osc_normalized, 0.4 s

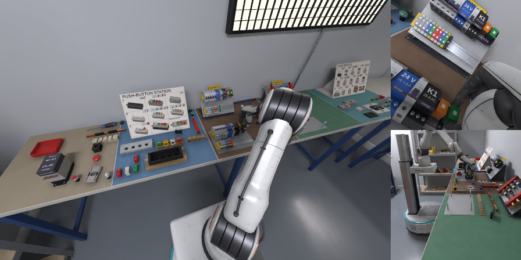R 601 -431 912, 3 3 -100, 100 -8 2, 14, tips 21 42 176, 23 90 178, 9 64 89, -14 61 80, -31 60 73. Base. Head -19 45. Camera 18 128 1588, 67 -23 -71, -32 -95 0

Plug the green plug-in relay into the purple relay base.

[0.006, 0.029, 0.181, 0.003, 0.001, -0.032, 0.48, 0.006, -0.092, 0.001, -0.006, 0.080, -0.001, 0.000, 0.004, 0.070, 0.002, -0.006, 0.049, 0.003, -0.021, 0.055, 0.000, 0.000, 0.000, 0.000, 0.000]
